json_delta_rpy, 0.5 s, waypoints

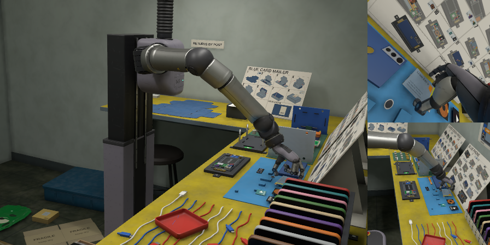R 617 -155 31, 0 0 -100, 100 -10 0, 44, tips 12 1 100, 12 78 102, 5 36 63, -8 34 55. Base. Camera 831 -1435 515, -42 88 -24, 90 44 4

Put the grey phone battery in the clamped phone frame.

{"arm": {"position": {"x": 1.9, "y": 0.8, "z": -20.8}, "rotation": {"roll": -0.1, "pitch": -0.3, "yaw": -0.5}, "grip": 0.56, "thumb": {"thumb_x": -0.1, "thumb_y": -0.1, "thumb_z": 0.0}, "index": {"index_x": 0.3, "index_y": 0.7, "index_z": 0.3}, "middle": {"middle_x": 0.2, "middle_y": 0.3, "middle_z": -0.4}, "ring": {"ring_x": 0.0, "ring_y": 0.2, "ring_z": -0.7}}}
